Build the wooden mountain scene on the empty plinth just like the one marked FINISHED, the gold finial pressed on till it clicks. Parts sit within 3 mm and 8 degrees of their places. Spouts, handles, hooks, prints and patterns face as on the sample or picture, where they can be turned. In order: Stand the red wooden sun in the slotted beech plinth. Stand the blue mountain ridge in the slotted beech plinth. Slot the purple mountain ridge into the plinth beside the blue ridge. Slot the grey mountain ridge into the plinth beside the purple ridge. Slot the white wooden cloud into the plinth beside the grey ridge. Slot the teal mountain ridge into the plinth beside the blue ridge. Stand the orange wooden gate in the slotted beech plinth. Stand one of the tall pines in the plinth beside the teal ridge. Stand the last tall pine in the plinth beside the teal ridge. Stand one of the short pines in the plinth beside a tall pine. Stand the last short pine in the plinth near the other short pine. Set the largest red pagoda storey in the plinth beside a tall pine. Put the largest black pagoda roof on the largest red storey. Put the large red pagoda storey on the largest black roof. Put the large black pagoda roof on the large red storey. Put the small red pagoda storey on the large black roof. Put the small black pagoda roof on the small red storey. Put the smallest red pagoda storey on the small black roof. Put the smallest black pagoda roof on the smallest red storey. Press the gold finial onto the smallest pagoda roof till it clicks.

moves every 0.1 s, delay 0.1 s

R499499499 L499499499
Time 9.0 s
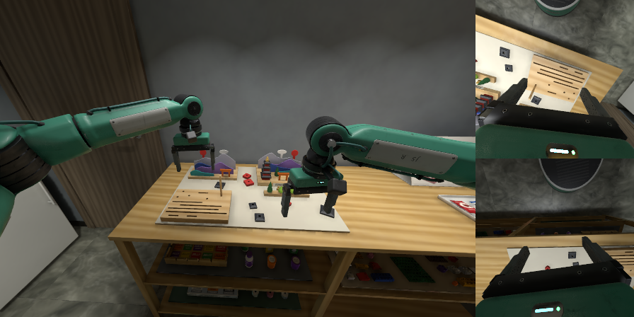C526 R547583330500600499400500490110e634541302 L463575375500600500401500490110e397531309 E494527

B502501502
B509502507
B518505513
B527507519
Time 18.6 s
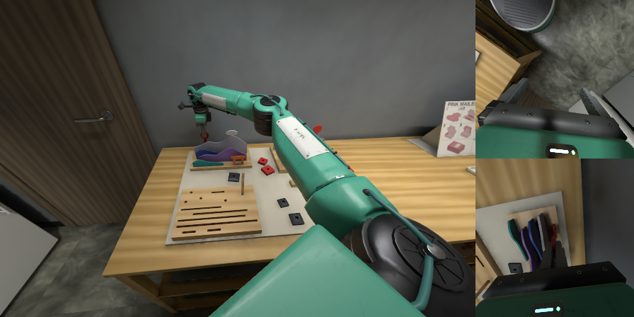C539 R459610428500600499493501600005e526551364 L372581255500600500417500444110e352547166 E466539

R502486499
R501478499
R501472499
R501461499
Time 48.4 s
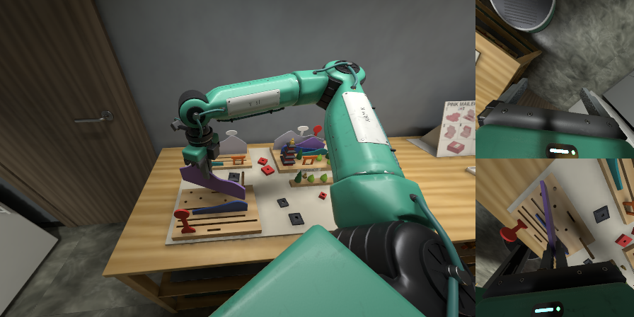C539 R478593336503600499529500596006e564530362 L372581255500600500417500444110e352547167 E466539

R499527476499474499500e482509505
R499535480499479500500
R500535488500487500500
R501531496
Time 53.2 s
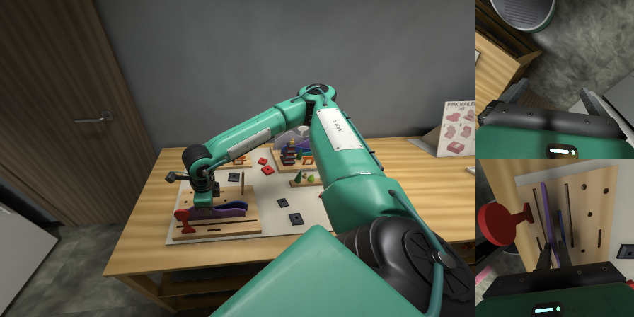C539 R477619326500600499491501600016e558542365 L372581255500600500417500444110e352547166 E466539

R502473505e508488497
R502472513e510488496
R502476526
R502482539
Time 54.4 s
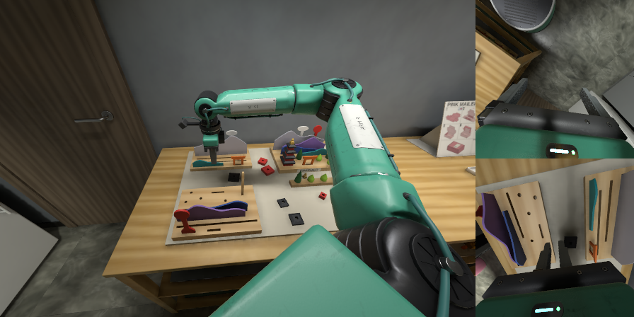C539 R479601374499600498491502600016e571540363 L372581255500600500417500444110e352547166 E466539

R503498550e490500502
R502499551
R502500551501501500500
R502502550
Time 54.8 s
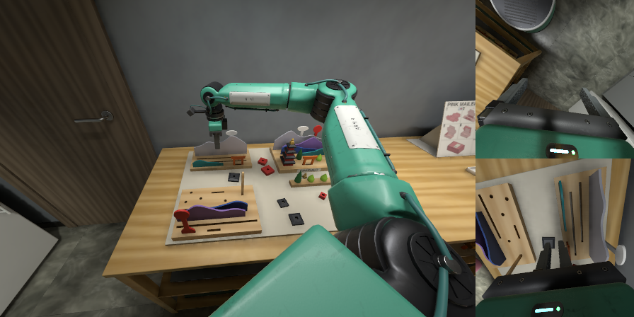C539 R480600397500600498491502600016e566541364 L372581255500600500417500444110e352547166 E466539

R503504547
R502506542
R501508534
R501509525
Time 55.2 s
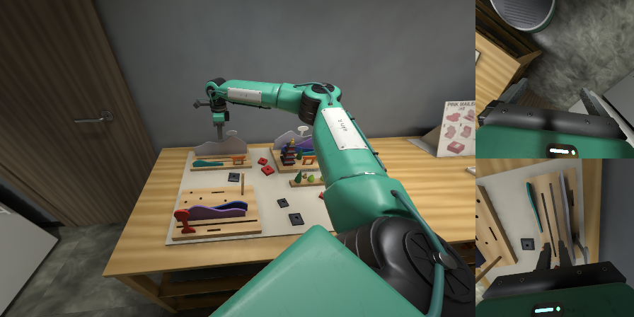C539 R481603417500600498492502600016e557545366 L372581255500600500417500444110e352547166 E466539

R501509514
R501507507
R500503502
hold
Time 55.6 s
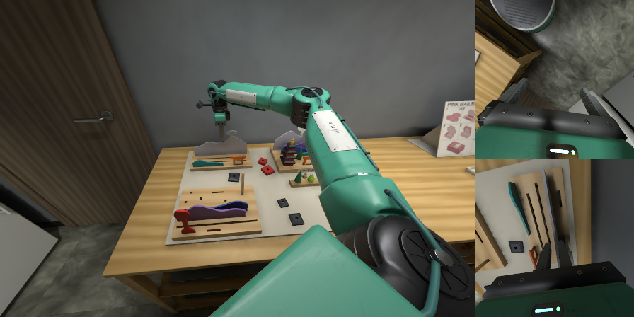C539 R481607423500600499492501600016e554546366 L372581255500600500417500444110e352547166 E466539

hold
hold
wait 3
R501499498
hold
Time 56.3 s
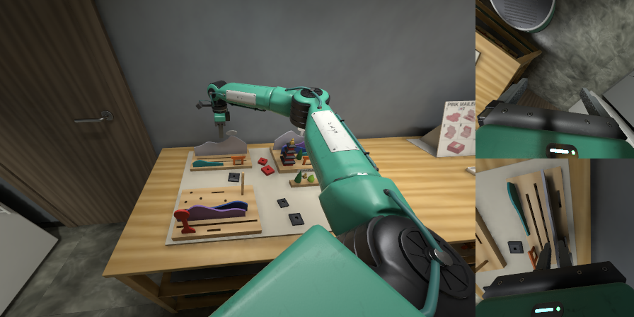C539 R481607423500600499492501600016e555546366 L372581255500600500417500444110e352547166 E466539

hold
hold
R501503500
R500508499
R500515499
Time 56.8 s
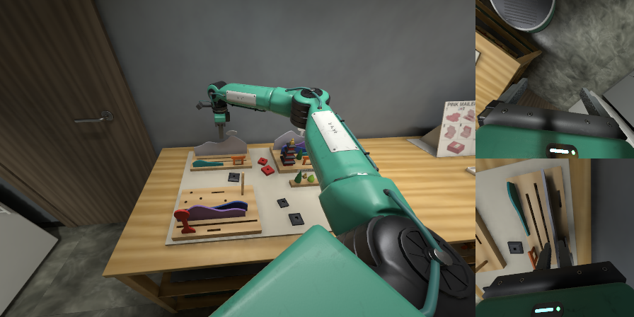C539 R481608423500600499492501600016e554547366 L372581255500600500417500444110e352547166 E466539

R501519499
R501519500
R501516499
R501510499
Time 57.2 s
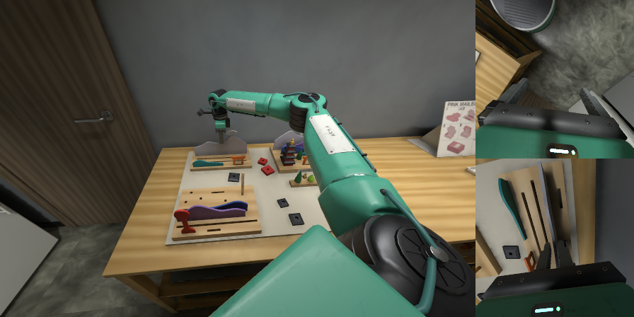C539 R481617422500600499492501600016e554551366 L372581255500600500417500444110e352547166 E466539

R501505499
R501502499
hold
hold
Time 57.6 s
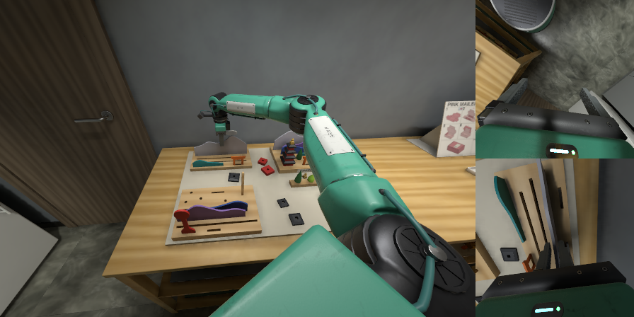C539 R481618422500600499492501600016e554552367 L372581255500600500417500444110e352547166 E466539

R500499500501500500484
hold
R501499499
hold
hold
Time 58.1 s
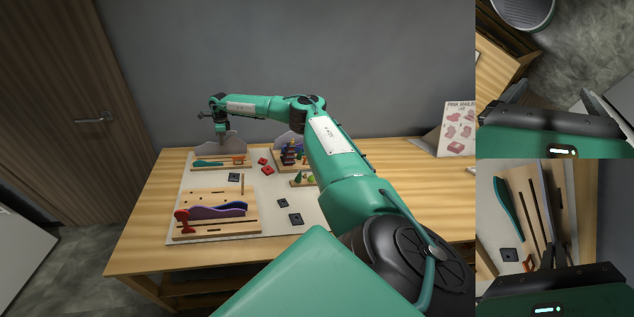C539 R481618422500600500492500600006e555552367 L372581255500600500417500444110e352547166 E466539

hold
R501494499
R501487499
R501479497e498489499
R501474494
R501467484
